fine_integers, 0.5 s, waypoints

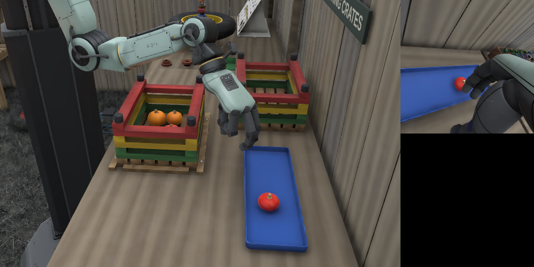R 554 356 987, -1 0 -100, 98 22 -1, 60, tips 19 16 149, 30 96 150, 8 96 150, -13 49 79. Base. Camera 1262 -60 1483, -78 35 -52, 41 91 0
55407,35594,98672,-19543,-24472,146,6049,1903,1608,14890,3043,9585,14982,849,9550,14990,-1333,4862,7943,0,0,0

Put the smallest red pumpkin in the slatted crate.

68638,37890,91021,-18926,-25041,-15,6028,1907,1615,14891,3040,9601,14983,846,9553,14986,-1333,4889,7978,0,0,-3
